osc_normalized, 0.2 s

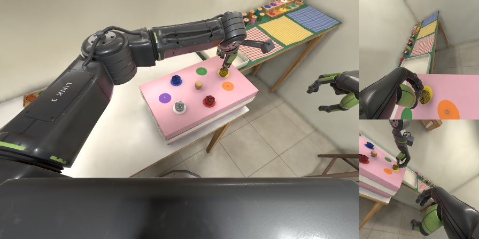R 343 -419 218, 26 1 -96, 93 25 26, 43, tips 15 18 124, 24 76 125, 6 76 125, -10 40 66, -21 39 59. L 542 -189 160, 0 0 -100, -91 40 0, 0, tips 16 -50 116, 22 -57 122, 6 -55 121, -10 -43 56, -22 -42 51. Base. Head 0 62. Camera 86 -4 569, 47 0 -88, 0 -100 0

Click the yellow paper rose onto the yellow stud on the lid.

[0.000, 0.000, 0.000, 0.000, 0.000, 0.000, 0.10, 0.000, 0.000, 0.000, 0.000, 0.000, 0.000, 0.000, 0.000, 0.000, 0.000, 0.000, 0.000, 0.000, 0.000, 0.000, 0.000, -0.002, -0.017, 0.000, 0.000, 0.000, 1.00, 0.005, -0.006, 0.008, 0.001, 0.011, -0.002, -0.002, 0.009, -0.002, 0.000, 0.000, 0.000, 0.000, 0.000, 0.000, 0.000, 0.000, 0.000, 0.000, 0.000]
